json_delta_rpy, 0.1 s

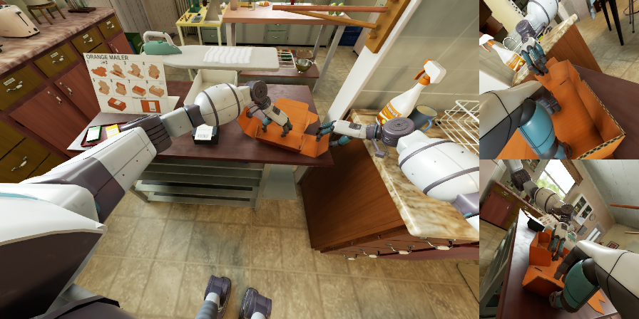R 783 -195 59, 16 39 -90, 22 88 42, 29, tips 21 28 153, 30 76 155, 6 79 154. L 805 34 23, 18 -2 -98, -2 100 -2, 75, tips 20 -8 153, 29 -102 154, 6 -105 154. Base. Head 18 55. Camera 173 23 625, 55 18 -82, 31 -95 0

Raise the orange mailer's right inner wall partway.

{"right": {"position": {"x": -0.7, "y": -1.6, "z": -0.9}, "rotation": {"roll": -0.7, "pitch": -0.1, "yaw": 1.6}, "grip": 0.20, "index": {"index_x": 0.0, "index_y": -2.0, "index_z": 0.0}, "middle": {"middle_x": 0.0, "middle_y": -1.8, "middle_z": 0.0}}, "left": {"grip": 0.61}}
